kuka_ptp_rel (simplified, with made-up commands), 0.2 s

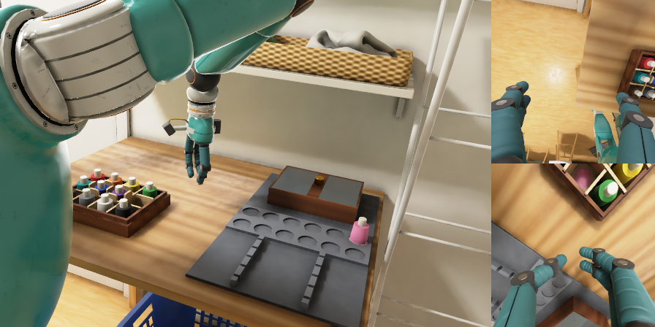R joints 118 55 -122 101 106 -49 18, 485 -180 110, 3 3 -100, 76 64 4, 18, tips 0 -18 146, 12 17 146, -12 17 146. L joints 118 86 -110 110 -75 71 -48, 441 327 210, 0 0 -100, 0 -100 0, 126, tips 0 75 145, 12 -74 147, -12 -74 147. Torso joints 459. Base. Camera -318 -494 498, 90 22 -38, 27 -96 8

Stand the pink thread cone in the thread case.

R: PTP_REL {A1 -0.41, A2 6.38, A3 -1.40, A4 0.17, A5 0.10, A6 -0.38, A7 -6.51}
R: GRIP(17.9)
L: PTP_REL {A1 0.36, A2 0.30, A3 0.13, A4 0.19, A5 0.00, A6 0.24, A7 0.04}
SET_torso({t1 -1.2})
